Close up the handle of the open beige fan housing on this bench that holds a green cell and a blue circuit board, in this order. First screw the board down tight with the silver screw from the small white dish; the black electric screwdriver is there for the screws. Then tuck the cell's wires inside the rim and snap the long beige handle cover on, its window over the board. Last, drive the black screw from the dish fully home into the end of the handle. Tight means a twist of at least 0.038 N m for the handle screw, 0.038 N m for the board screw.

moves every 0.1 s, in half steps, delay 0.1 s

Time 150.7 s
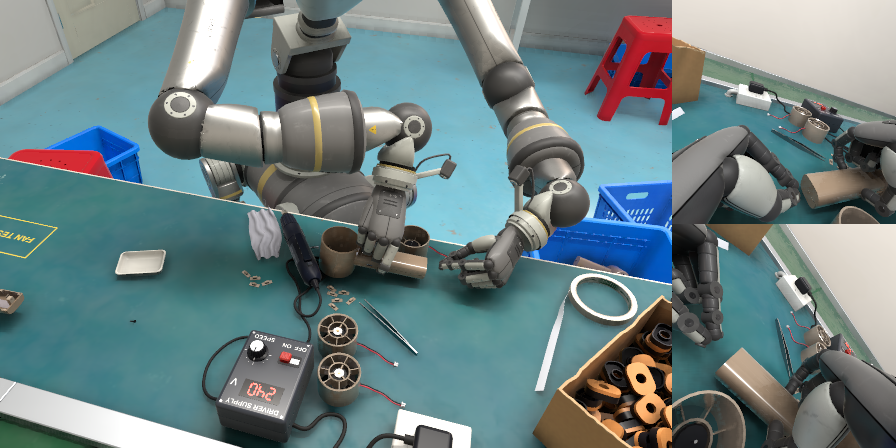C541 R521632385485599503484500401018t514518591i514559592m505538554r492535548l482535544e453582399 L546631380413547517519500598000t512468604i516460605m505464557r492466551l482466546e587603473

Li500499500
hold
hold
R500504500
R500506500
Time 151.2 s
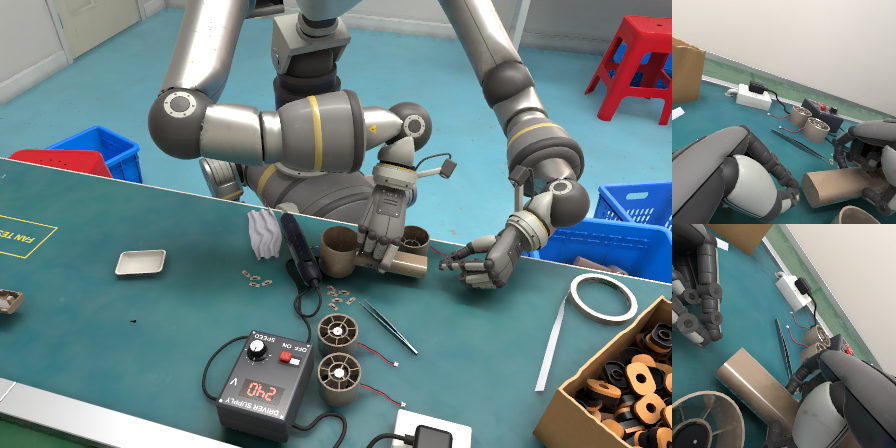C541 R521632385485599503484500401018t514518591i514559592m505538554r492535548l482535544e452582399 L546631380413547517519500598000t512468604i516460605m505464557r492466551l482466546e587603473

R500506500
R500506500
hold
hold
hold
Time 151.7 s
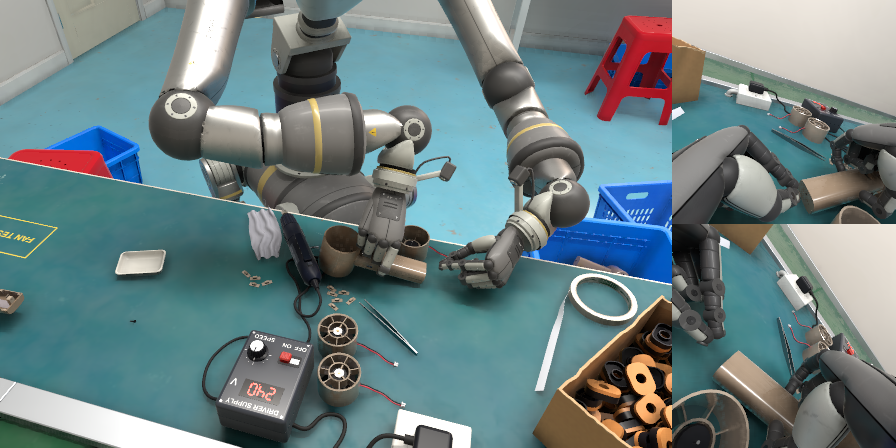C541 R521633385485599503484500401018t514518591i514559592m505538554r492535548l482535544e453583400 L546631380413547517519500598000t512468604i516460605m505464557r492466551l482466546e587603473

Rt500502499i500497499
Rt500499500i500499500
Ri500501500
Rt500499500
Rt500499500i500502500
Rt500498500
Rt499495500i499504500
Rt499496500i499504500m500500502r500500501l500500501
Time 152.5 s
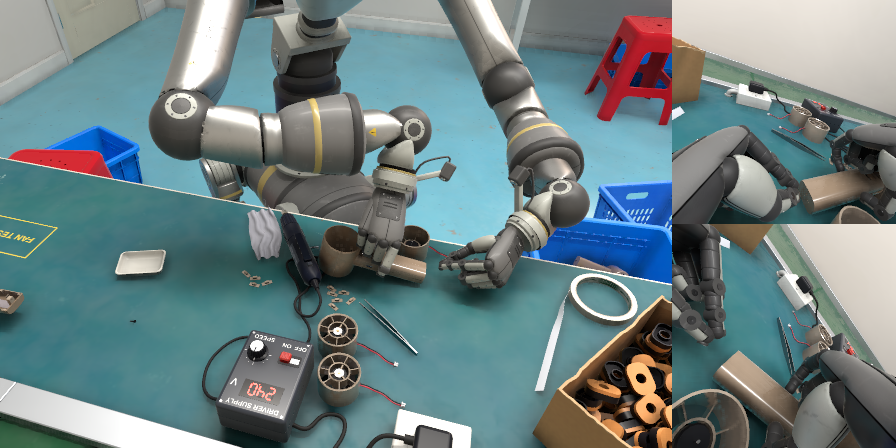C541 R521633385485599503484500401020t514517591i514561592m505538554r492535548l482535544e453583400 L546631380413547517519500598000t512468604i516460605m505464557r492466551l482466546e587603473

Rt499498500m500499504r500500503l500500502
Rm500500505r500499503l500498504
Rm500500505
Rm500500504r500500502l500499502
R502496500m500499503r500500502l500500501
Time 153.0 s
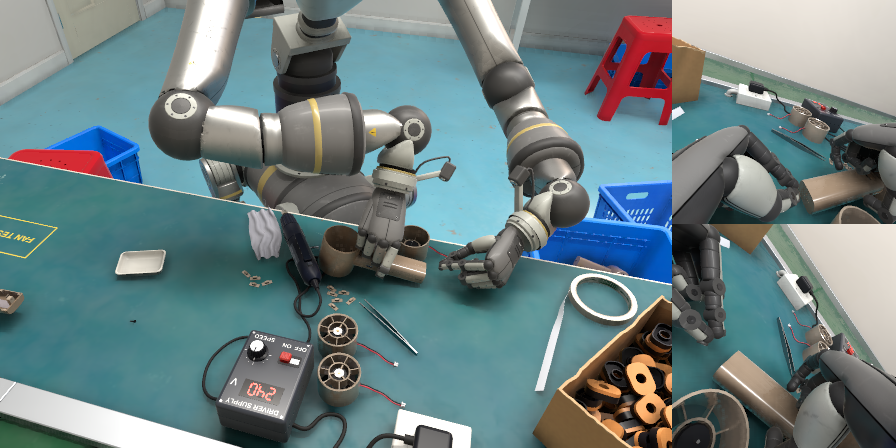C541 R521633385485599503484500401026t513513591i513565592m505537560r492534551l482533548e453583400 L546631380413547517519500598000t512468604i516460605m505464557r492466551l482466546e587603473

R502490500m500499502l500500501
R504474499r500500502l500500501
R506456499l500500501
R503442497
R495434495r500499501l501500501e495464485
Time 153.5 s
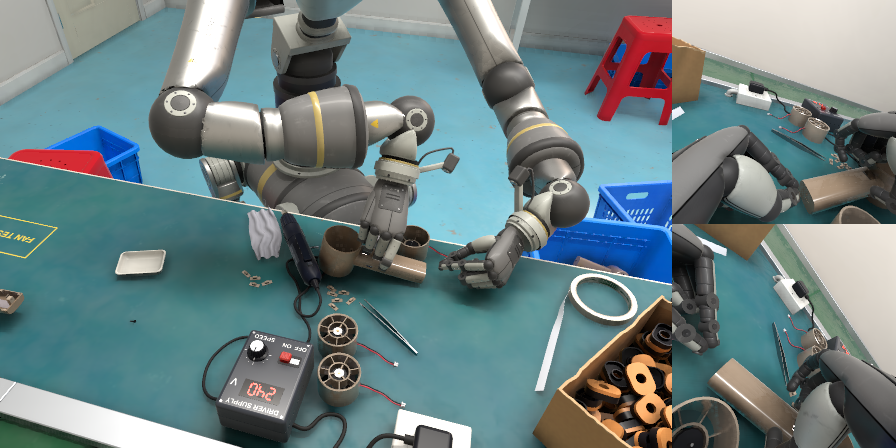C541 R522626385485599503484500401025t513513591i513565592m505536562r492535554l482533549e453580398 L546631380413547517519500598000t512468604i516460605m505464557r492466551l482466546e587603473

R490446491e491460486
R495474497
R498496500
hold
Li500500499
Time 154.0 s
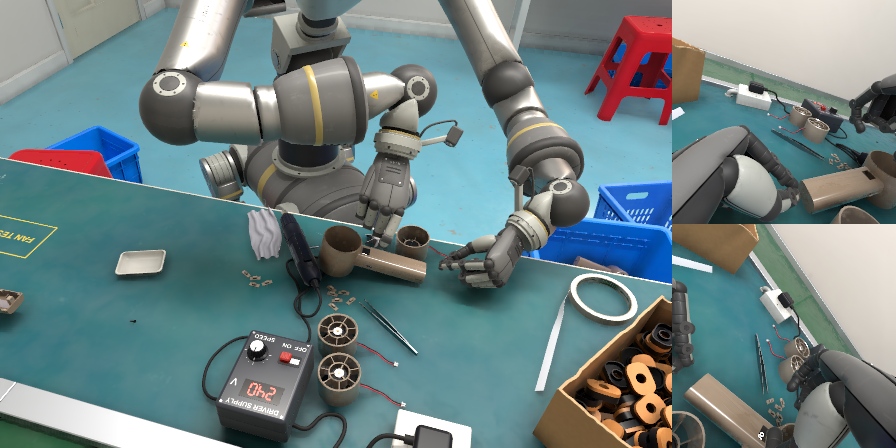C541 R521617384485599503484500401025t513513591i513565592m505536562r492534555l482533550e452575396 L546631381413547517519500598000t512468604i516459605m505464557r492466551l482466546e587603473

Lt500498499i500498500
Lt500507502i500487503m500501510
Lt500525503i500469504m499495529r500500501l500501501
Lt500536501i504454499m499465545r500500502l500500501
Lt501536497i504464498m500452538r500501503l500500501
Lm501459519l500500501
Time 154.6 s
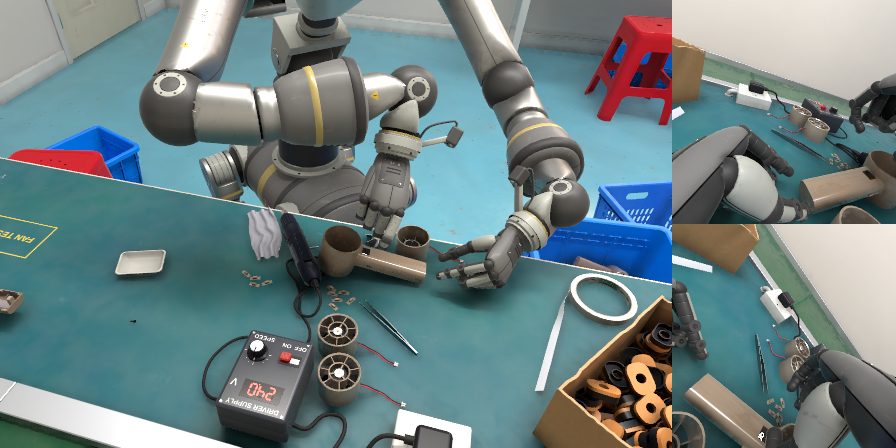C541 R521617384485599503484500401025t513513591i513565592m505536562r492534555l482533550e452575396 L546631380413547517519500598045t512495607i517426608m504448597r492466553l482466547e587603473

Li502489497m501479503l500500501
Lm501487499r500500502l500501503
Lt500501500
hold
hold
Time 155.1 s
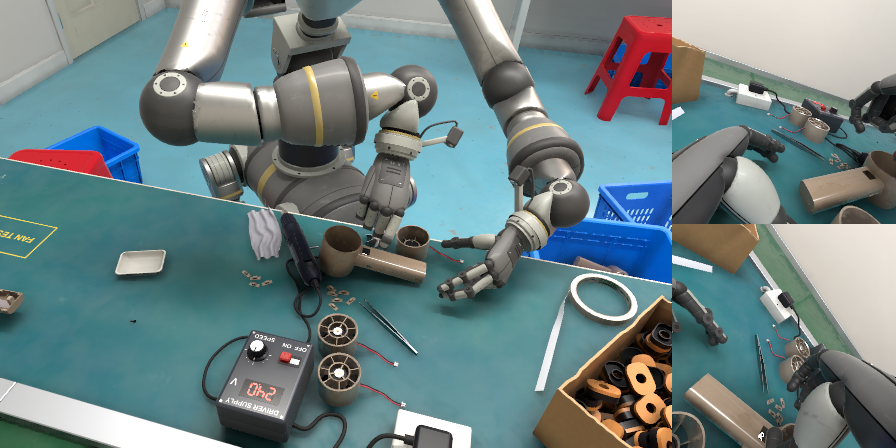C541 R521617384485599503484500401025t513513591i513565592m505536562r492534555l482533550e452575396 L546631380413547517519500598081t513512603i520410604m505412606r492467556l482467550e587603473

R467498490t500503500i500496500 Lt500490502i500504501m500504500
R431496480t501507500i501493500 Lt500487502i500507502m500507500
R407496475t501510500i501490500 Li500510501m500510500
R401496473t501510500i501489500e398466524 Lt500491500i500510500m500511500
R398496472i501495500e397460530 Lt500491500i500510500m500511500
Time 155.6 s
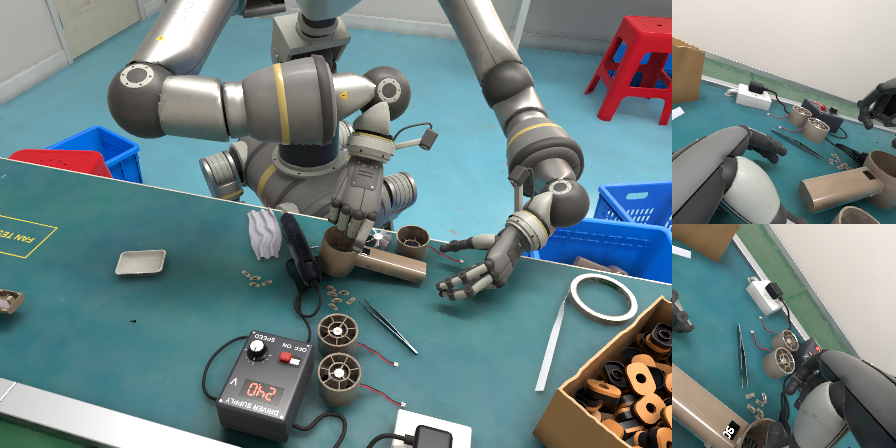C541 R506617379485599503484500401014t514521591i514557592m505536562r492534555l482533550e434571400 L546631380413547517519500598068t513499605i520419606m505419605r492466556l482467550e587603473

R396494472t501505500i501496500 L496498499500500498500t500490500i500510500m500511500
R396500472500498500500t500496499i501498499 L483488502497500485500t500496500i500506500m500505500
R396502472500496498500t500497499i501494498m500500498r500500498l500500499 L468474505494502472500t500496500i500504500m500505500
R395508474499492494500t500498500i500499500m500500501r500500501l500499500 L459470507492502465500i500504500m500504500
R395514476500490492500t500503500m500500501 L459472507492500463500t500495500i500502500m500503500r500500499l501500499
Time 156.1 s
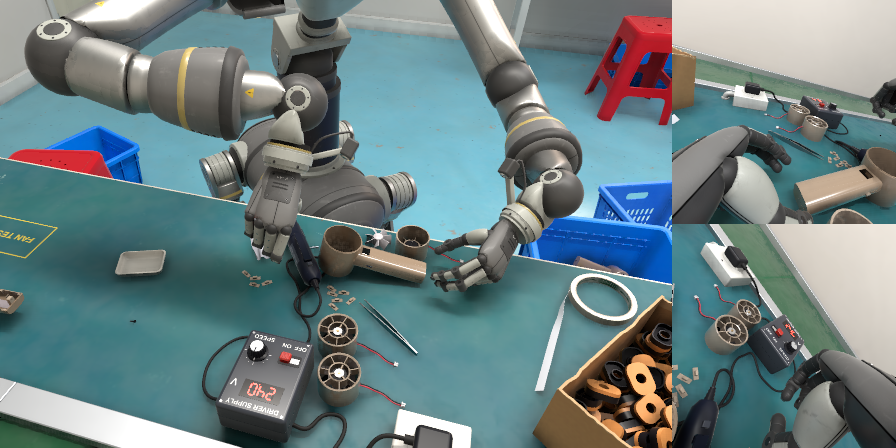C541 R482616372485599503485500401008t514523590i516551591m505536562r492534555l482533550e413562410 L542629381419556516519500598048t513490605i520430606m505430605r492466556l482467550e589602474

R397518476500488492500t500504500l500500501 L459482507493500466500t500501500l501500500
R397518474500488490500t500501500i500499500 L461486508493500466500t500499500i500501500m500502500
R395520474498488489500t500502499i500496499m500500498r500500498l500501499 L461492508494500464500t500501500m500501500
R397520476498488489500t500502500i499500500m500501500r499500500l500500499 L461492508492500463500
R401522477500488492500l500499500 L459496509492502465500
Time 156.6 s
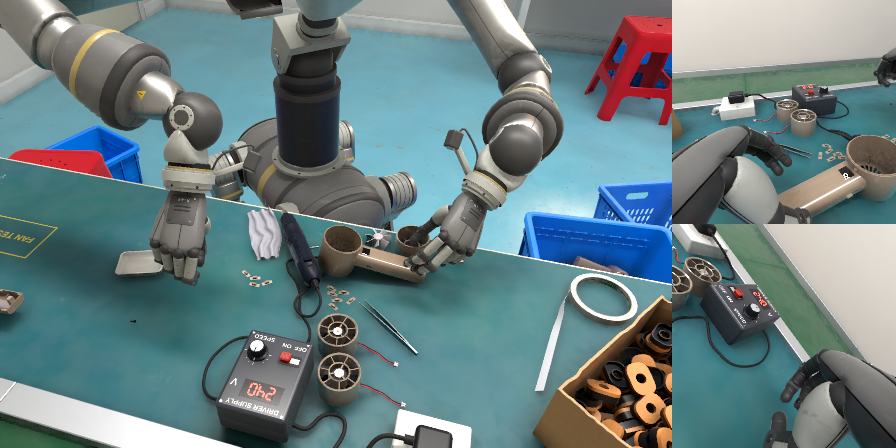C541 R454621365493600501496501400004t515526590i515549591m505536562r492534556l482533550e394548428 L533625383442580512519500598042t513488605i520433606m505434605r492466555l483467550e593597472

R409526477500488492500m500500501r500500501l500500501 L459500507493502468500
R432542482499492494500i500501500 L466516505495500476500
R459554491499496496500 L472534506499500487500
R484554496 L482540506e487512501
R496542499 L487530503500500500500e491508502
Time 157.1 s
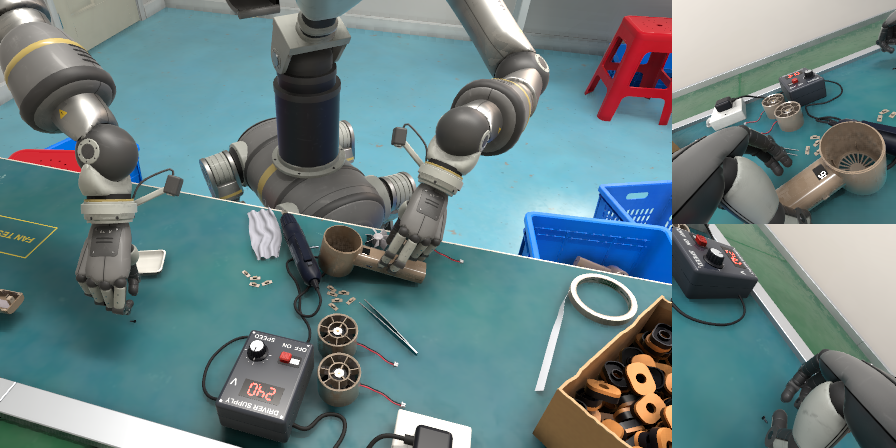C541 R433632361500600500504501400003t515528590i515551592m506537562r492534556l482533550e391544434 L523629385463593508520499598042t513488605i520433606m505434605r492466555l483467550e589597468

R502522500 L494514501
hold
L500502500
hold
hold
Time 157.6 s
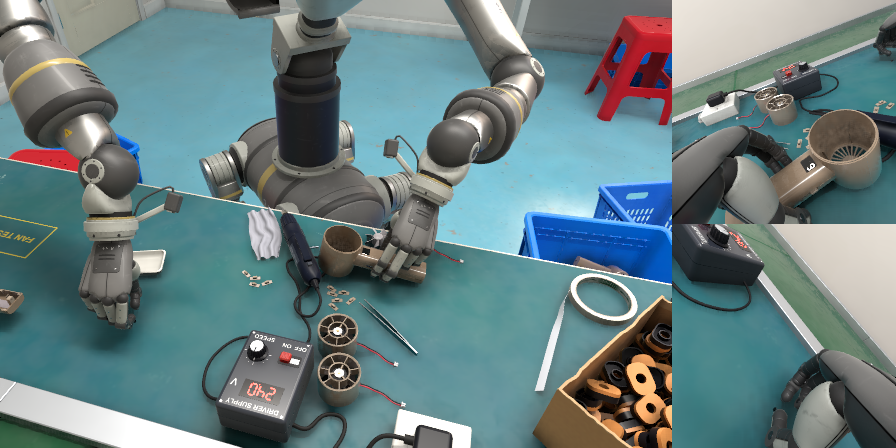C541 R433636361500600500504500400003t515528590i515551591m506537562r492534556l482533550e392545433 L522632385463593508520500598042t513488605i520433606m505434605r492466555l483467550e589597469

R500500500
R498504498500504500500 Lt500497500i500504500m500504500
R497510495500516500500 Lt500495500i500505500m500505500
R497514493498520500500 Li500506500m500505500
R499516496498514500500 Lt500495500i500506500m500505500
R498512498500506500500 Lt500495500i500506500m500506500
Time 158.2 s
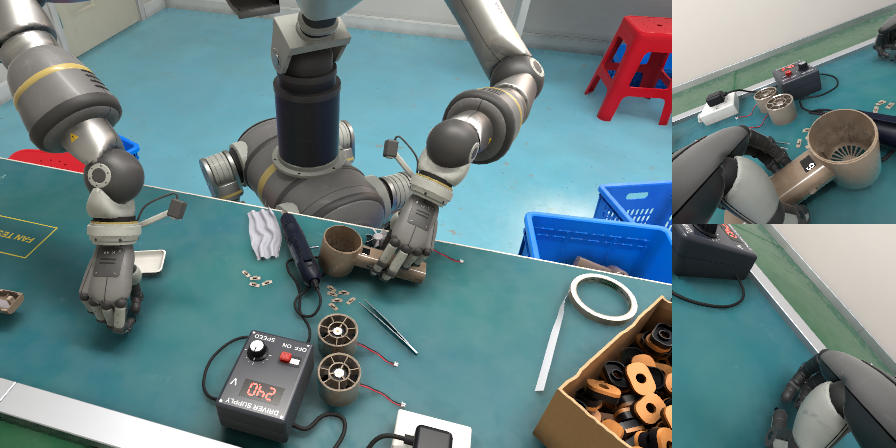C541 R433638360500600500494500400003t515528590i515551591m506537562r492534556l482533550e393547431 L522632385463593508520500598033t513484605i520439606m505439605r492466555l483467550e589597469

Lt500495500i500506500m500506500
Lt500494499i500504499m500502499
Lt501483496i499507498m500506497r499499498l500500498
Lt502473491i498512496m499510495r500500497
Lt503472490i498513496m499512495
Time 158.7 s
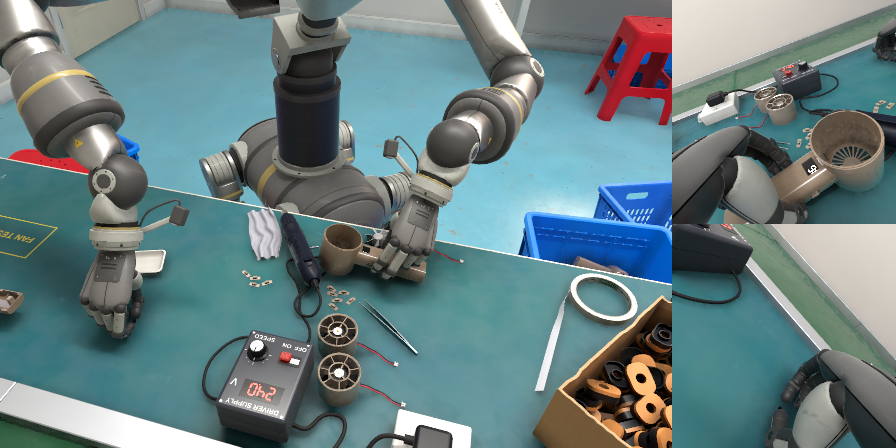C541 R433639359500600500493500400003t515528590i515551591m506537562r492534556l482533550e393548430 L522632385463593508520500598028t513482605i520442606m506441605r492466554l482467549e589597469

Lt503472490i498516495m499514495r500500498l501500498
Lr500500498
R500502500 Lr500500498l500500498
R500504500 Lr500500498l500500498
R500506500
R500506502 Lr500500498l500500498
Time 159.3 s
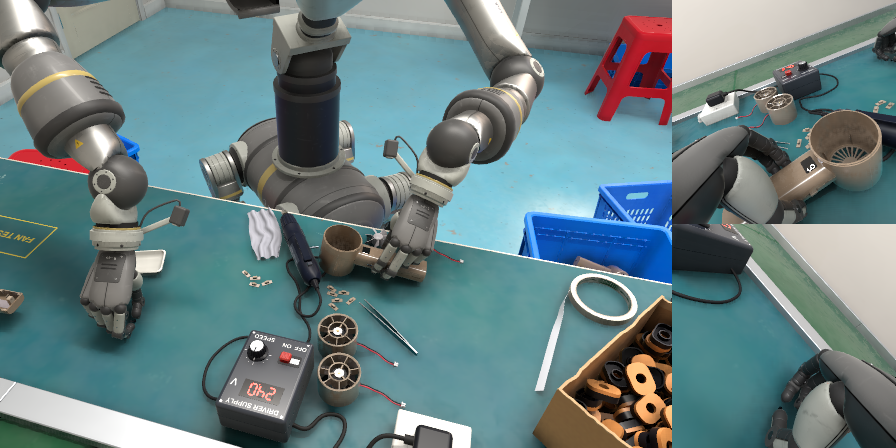C541 R433640359500600500493500400003t515528590i515550591m506536562r492534556l482533550e393548430 L522632385463593508520500598026t513481605i520442606m505442605r492466550l482467546e589597469

hold
hold
Rt500503500i500497501 Lr499499499l500499499
Rt500504501i500496501
R500504500
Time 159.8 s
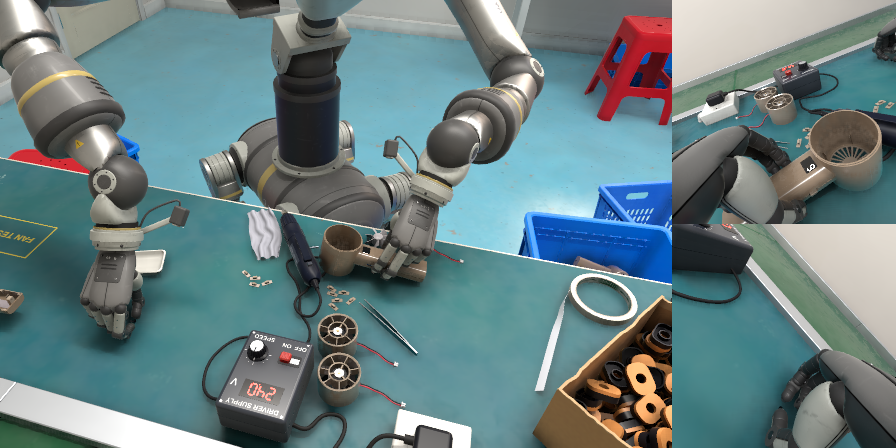C541 R433640359500600500493500400001t515529590i515549591m506536562r492534556l482533550e393548430 L522632385463593508520500598026t513481605i520442606m505442605r492466548l482467544e588597469

Rt500503500i500496501
R500504502t500503500i501496500 Lr500499499l500499499
Rt500503500i501496500
R500502502t500499500i500499500
Rt500502498i500498498m500500498r500500498l500500498
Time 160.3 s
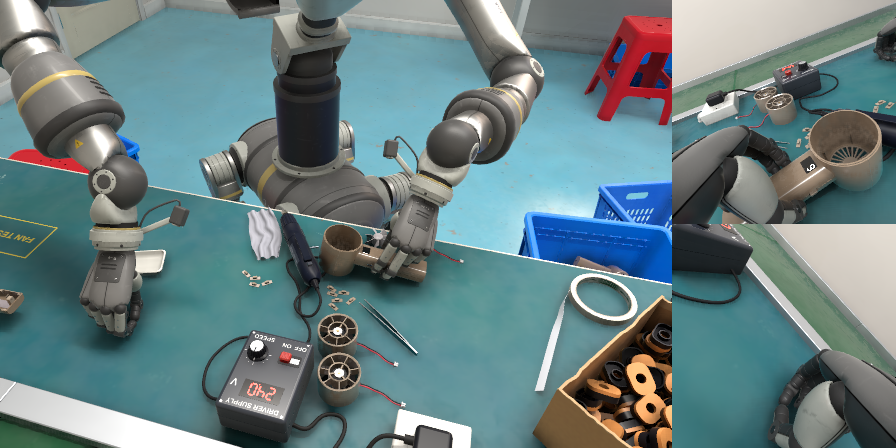C541 R433640359500600500493500400000t515533591i516545592m506536562r492534556l482533550e393548430 L522632385463593508520500598026t513481605i520442606m505442605r491465547l482465543e589597469

R500504502m500500497
Rt501503498i501497499r500500497
Rm500500497l501500498
Rm500500497r500500498
Ri500497499r500500498l501500498
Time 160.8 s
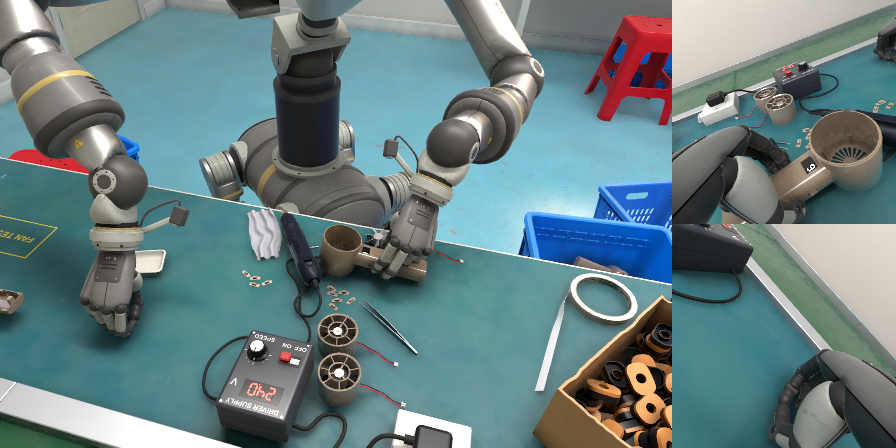C541 R433640360500600500493500400000t515533590i517545591m506537559r492534553l482533548e393548430 L522632385463593508520500598026t513481605i520442606m505442605r491465547l482465543e589597469

R502500500 L500496500
R502494500 L500488500
R500486500m500501499r500501499l500501499 L500476500
R498482500 L500466500
R500482500 L500458500
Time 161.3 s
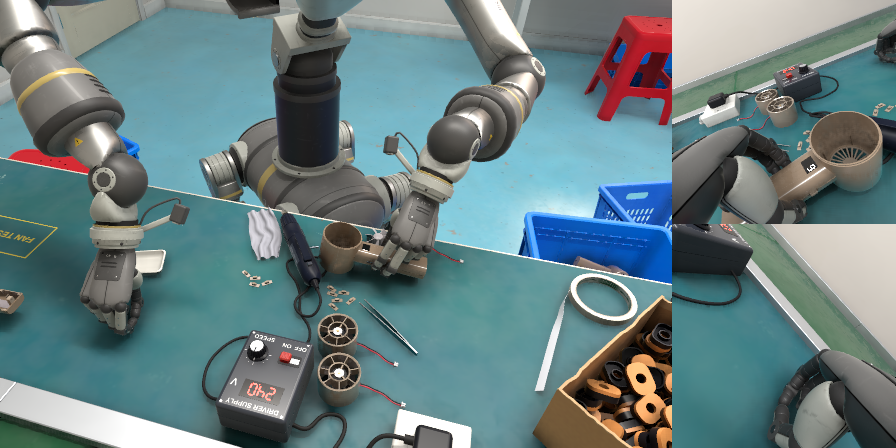C541 R433638360500600500493500400000t515532590i516544591m506537556r492534551l482534546e392547431 L522629385463593508520500598026t513481605i520442606m505442605r491465547l482465543e589596468

R500482500 L500456500
R500484500r499501499l500500499 L500466500
L500482500
hold
hold
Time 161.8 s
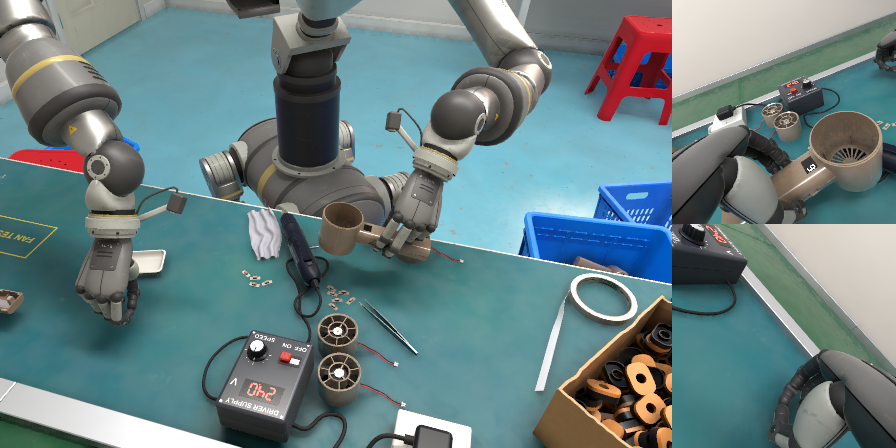C541 R433634360500600500493500400000t515532590i516544591m506537556r491535550l482534545e392545432 L522621385463593508520500598026t513481605i520442606m505442605r491465547l482465543e590593467

hold
R505466503 L513488499492504490500
R513434505500502500500 L525478500486508480500
R533422508498506498500 L533470499481510475500
R554434508499510496500 L535468500480512473500
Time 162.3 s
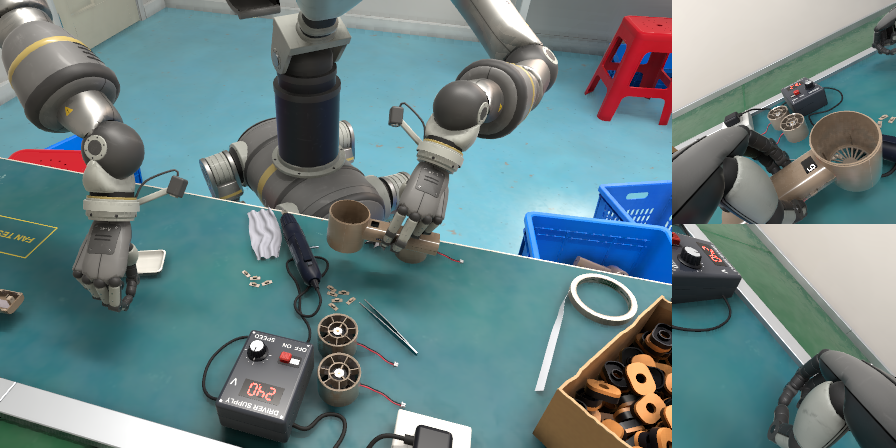C541 R435625360500600500492500400000t515532590i516544591m506537556r491535550l482534545e391542434 L526618385472596502523504597026t513481605i520442606m505442605r491465547l482465543e592592466

R572456506497516493500 L537468498480512471500e531466501
R587476507495522493500 L537466498478512470500e533466501
R593484507496524491500 L537468500478512470500
R593488505496524491500 L537470500480512471500
R593486505494524490500 L537468500480512471500
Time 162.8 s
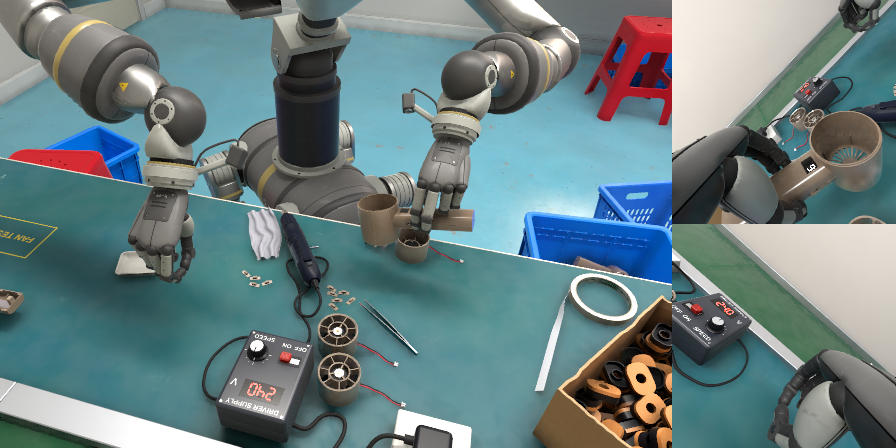C541 R456616362507600496474498403000t515532590i516544591m506537556r491535550l482534545e394547429 L536609384498599485537515592026t513481605i520442606m505442605r491465547l482465543e600584467

R595486505494524490500 L537470500478512470500
R594490503495524493500 L534478502478512470500
R594496501496524491500e572550438 L532490505480514471500
R594504495494526490500 L529500507480512471500
R592510490494528490500 L527506508478512470500
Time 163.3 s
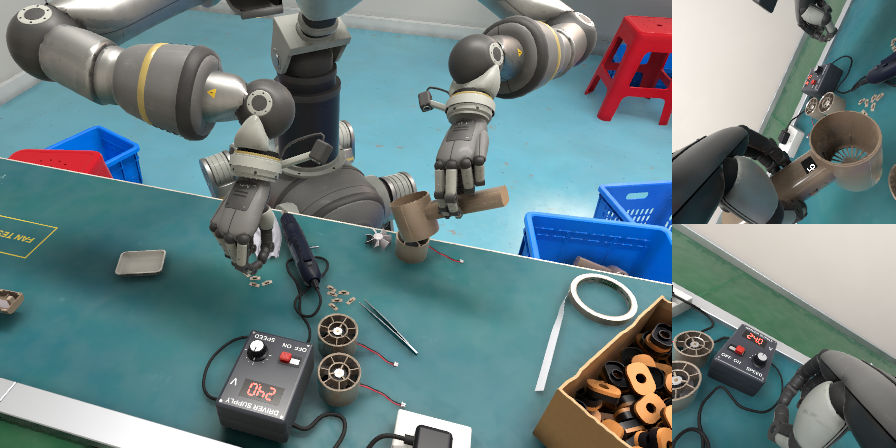C541 R484614362514598488451496413000t515532590i516544591m506537556r491535550l482534545e413564410 L547603384524590463553520582026t513481605i520442606m505442605r491465547l482465543e608578472

R593516488494530488500 L526510510478512470500
R591516486494530488500 L529510509480512471500
R591516486494530490500e601542464 L528510511480512471500
R591518486492530490500e603536470 L528510511478512470500
R589524486492528490500 L529510509478512472500
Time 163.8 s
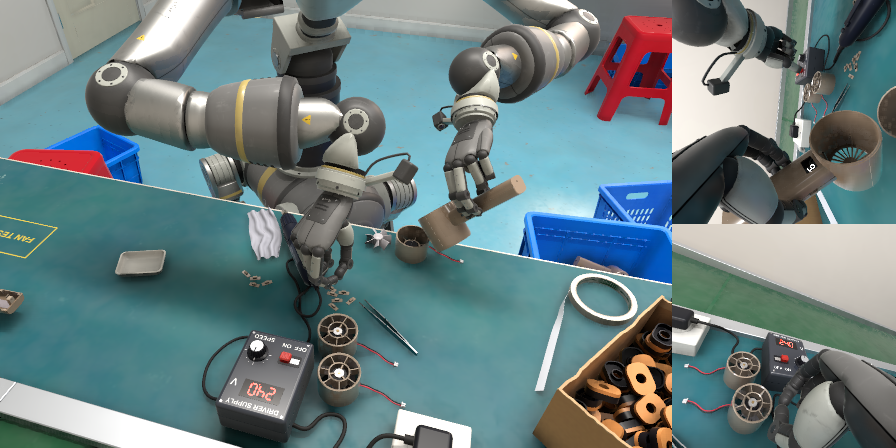C541 R509618359519596478428498430000t515532590i516544591m506537556r491535550l482534545e439576400 L555606386541571443567519571026t513481605i520442606m505442605r491465547l482465543e612580479

R583532486494524490500 L527510508480512471500
R562548488497516493500 L529512509480512471500e518502531
R542562489499508496500 L529512509478514470500e517502533
R525558491 L529510509478514470500
R516544493 L529510509478512470500
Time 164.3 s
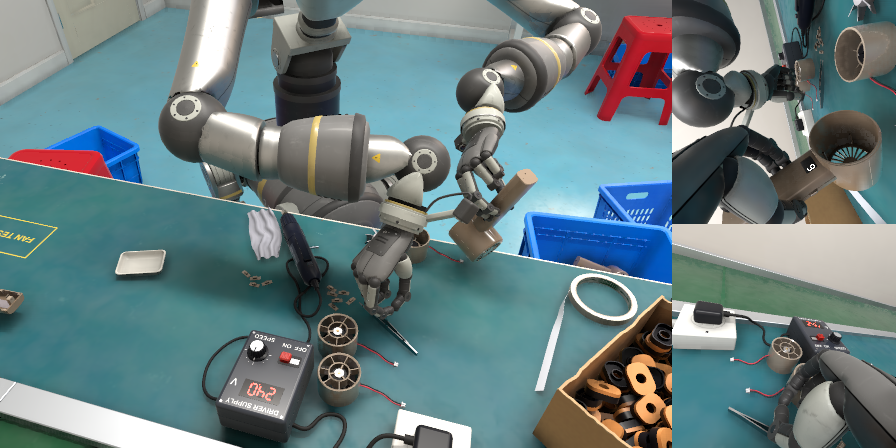C541 R524631355521594473420500440000t515532590i516544591m506537556r491535550l482534545e457585400 L563608388549546426580511559026t513481605i520442606m505442605r491465547l482465543e617582488

R507524497 L529512509478512470500
L529512509480512473500
L527510508481510475500
L523508505485508478500
L514506503491506488500
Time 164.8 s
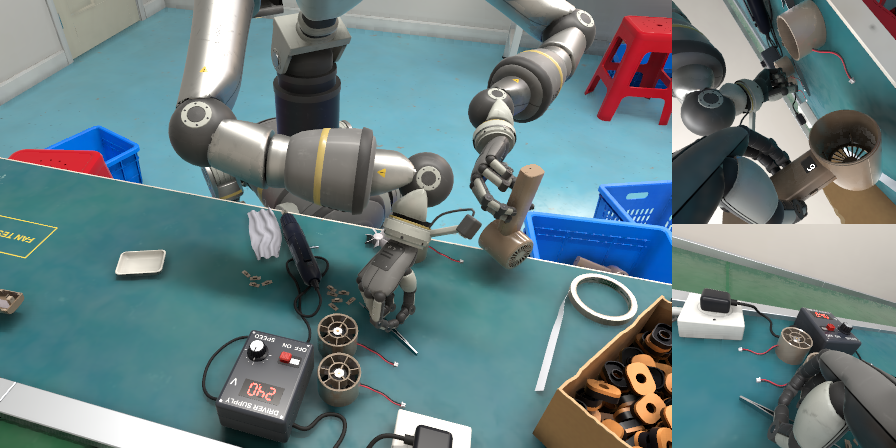C541 R525634355521594473420500440000t515532590i516544591m506537556r491535550l482534545e458586400 L570609389549520415587501550026t513481605i520442606m505442605r491465547l482465543e619585497

L506502501497502495500
hold
hold
R501508496500498500500
R501514496500496502500
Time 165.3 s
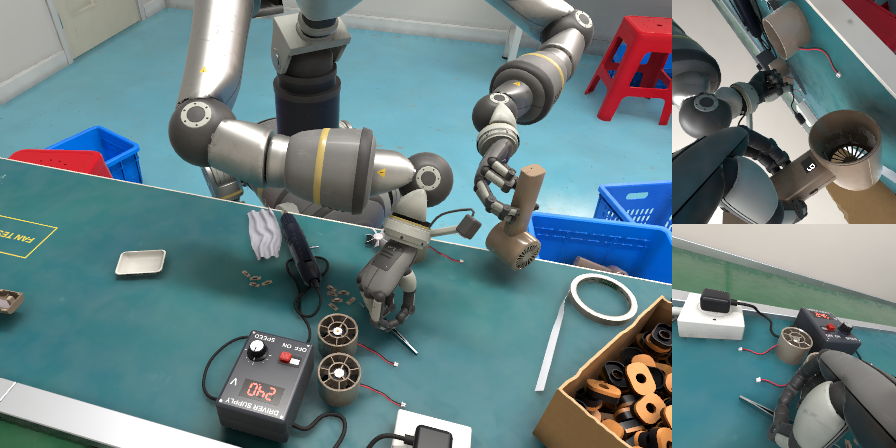C541 R525634355521594473420500440000t515532590i516544591m506537556r491535550l482534545e458586400 L571610390549517414587499549026t513481605i520442606m505442605r491465547l482465543e619586498

R500518498
R500514498
hold
R500502500
hold
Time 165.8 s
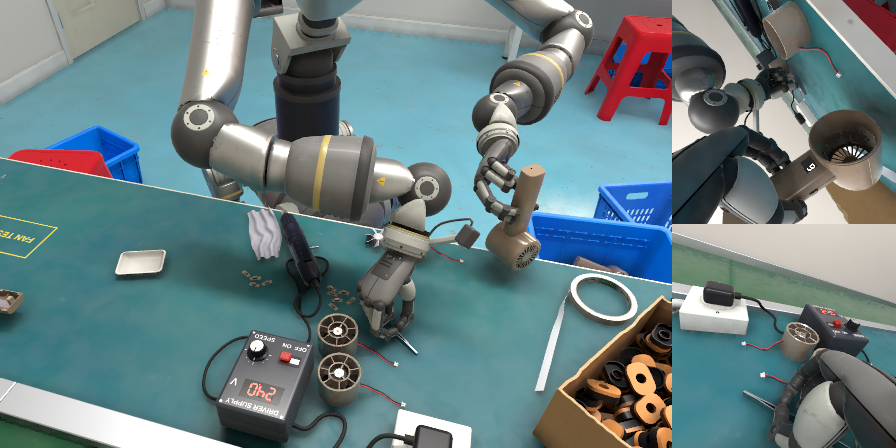C541 R525637354521594473421500439000t515532590i516544591m506537556r491535550l482534545e459587401 L571610389549518414587500549026t513481605i520442606m505442605r491465547l482465543e619586498

hold
Rt500502499i500498499
Rt500501500i500499500
Rt500499500i500501500
hold
R500502500t500498500i500502500
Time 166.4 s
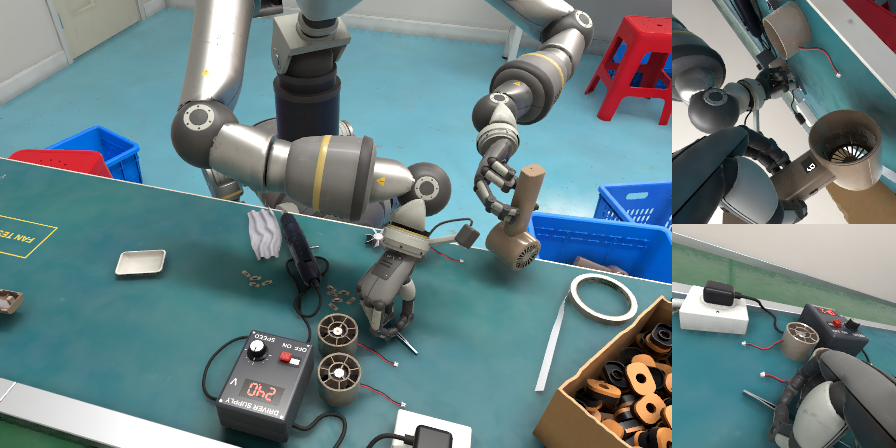C541 R525637354521594473421500439000t515532590i516545591m506537556r491535550l482534545e459587401 L571610389549518414587500549026t513481605i520442606m505442605r491465547l482465543e619586498

Rt500496500i499505500m500500502r500500502l500500501
R500500500i499505500m500499504l500500502
Rl500500502
Rm500500502r500500502
Rm500500502l500500501
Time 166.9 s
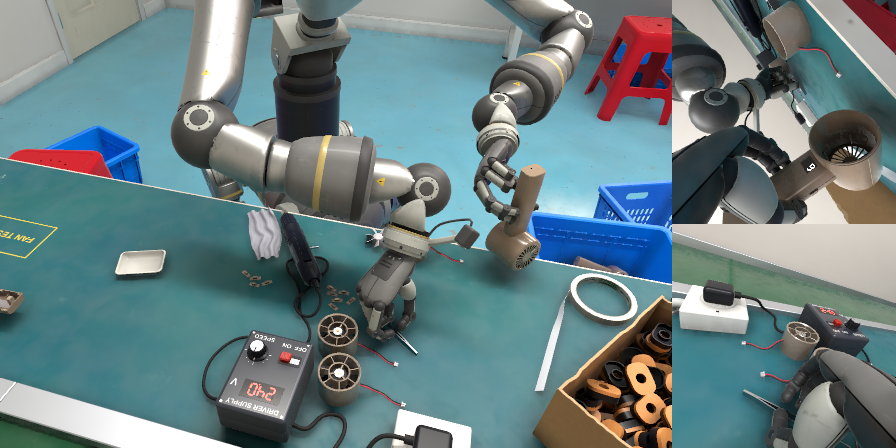C541 R525637354521594473421500439003t515528590i515550591m506537560r491535552l482534547e459587401 L571610389549518414587500549026t513481605i520442606m505442605r491465547l482465543e619586498

Rr500500502l500500501
Rl500500501
Rm500500501l500500501
Rr500500501
Rl501500501
R500498500500498500500
R500486500500486502500r500499501e487484493
R500472500501474506500l500499501
R498476498502460511500
R500492498503448513500
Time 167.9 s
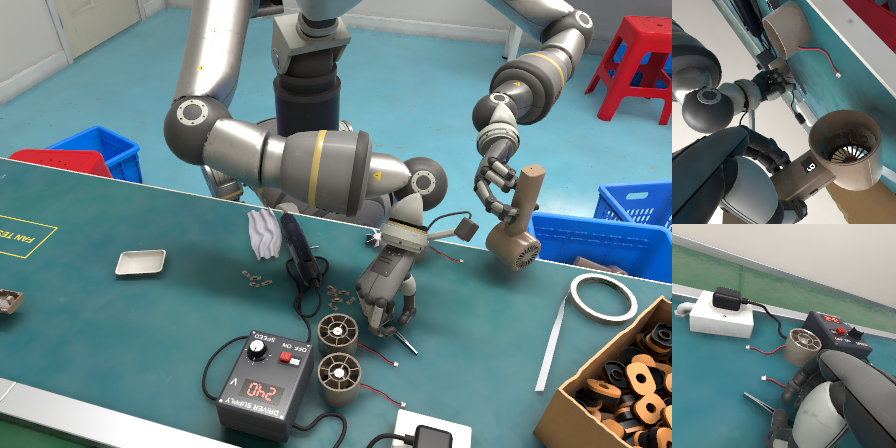C541 R525634354521594475427498431003t515528590i515550591m506536562r491534555l482534549e456585400 L571610389549517414587500549026t513481605i520442606m505442605r491465547l482465543e619586498

R499500496503442513500
R498500498501442513500e460474495
R500500500501442515500
R500500498503442515500
R500500498503442513500
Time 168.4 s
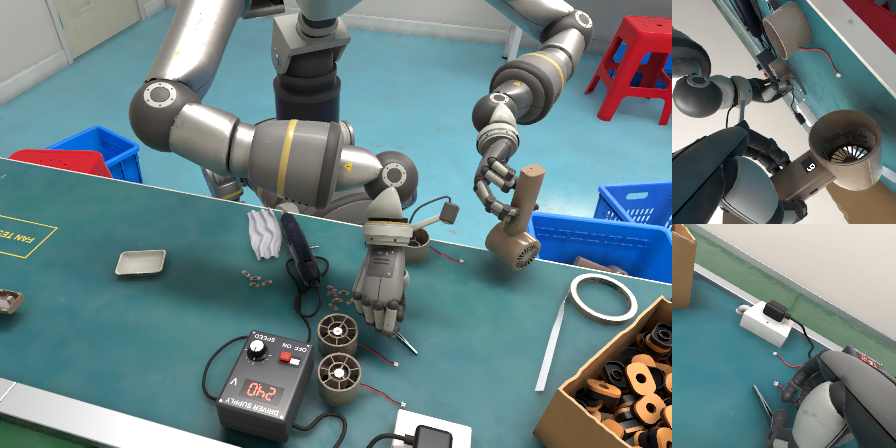C541 R525634354518598488476493403003t515528590i515551591m506536562r491534555l482533550e445578399 L571610389549518414587500549026t513481605i520442606m505442605r491465547l482465543e619586498

R500498498501442513500e472472498 Lt502473491r500499500
R500500500501442515500
R502500498503442515500 L500500500
R502500498503440513500
R500500498503442513500
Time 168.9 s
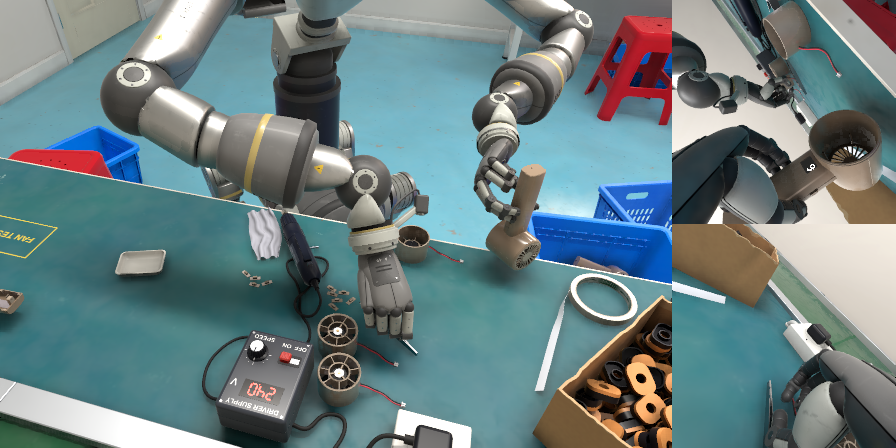C541 R525634354508600498530495405003t515528590i515551591m506536562r491534555l482533550e439571398 L571610389549518414587500549026t513481605i520442605m505442605r492464547l482465543e619586498

R500500500501450513500
R500500500502458511500e499476494
R500500498501474506500
R500498498
hold
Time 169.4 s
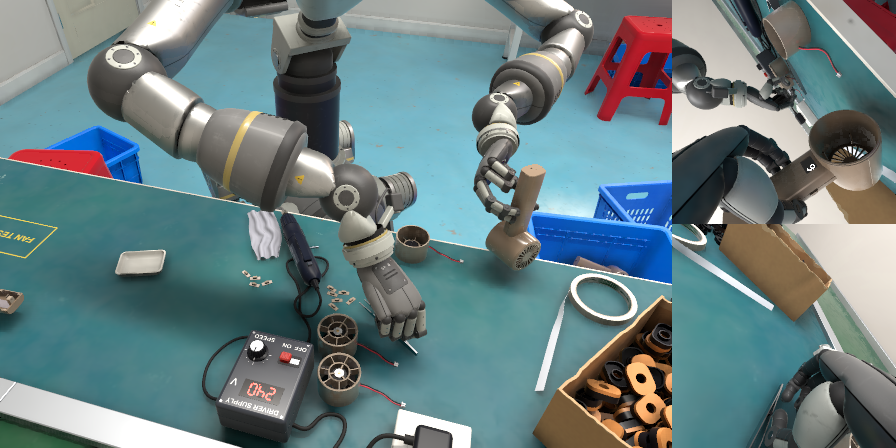C541 R525634354500600500562500422003t515528590i515551591m506536562r491534555l482533550e438567397 L571610389549517414587500549026t513481605i520442605m505442605r492464547l482465543e619586498

hold
R500508502
R497514503500502500500
R498518502
R500514500
